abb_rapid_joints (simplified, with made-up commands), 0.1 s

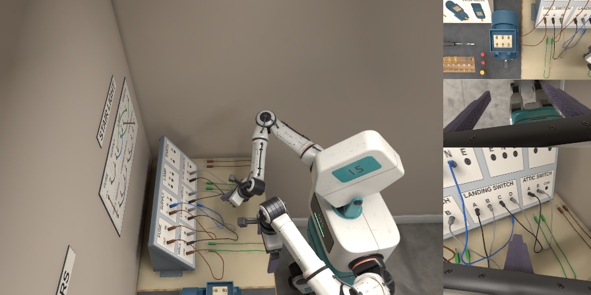R joints 100 59 -113 133 51 -93 118, 441 -331 952, 44 -40 -80, -67 -74 0, 0. L joints 138 23 -100 93 -45 98 -111, 365 74 1229, 0 0 -100, 0 -100 0, 128. Torso joints 388. Base. Camera 580 608 2427, -9 -64 -76, -99 17 -2
T_ROB_R: MoveAbsJ [99.7,59.4,-113.1,132.5,50.7,-92.9,118.1], v10, fine, tool0;
T_ROB_R: g_MoveTo 0.0;
T_ROB_L: MoveAbsJ [138.4,23.1,-99.6,92.6,-45.3,98.5,-110.8], v10, fine, tool0;
T_ROB_L: g_MoveTo 128.0;
Set_torso [388.1];
Set_base [0.0,0.0,0.0];

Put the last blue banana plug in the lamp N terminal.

T_ROB_R: MoveAbsJ [94.1,54.2,-118.7,125.8,38.9,-89.9,123.0], v300, fine, tool0;
T_ROB_L: MoveAbsJ [138.4,23.1,-99.6,92.7,-45.4,98.4,-110.8], v10, fine, tool0;
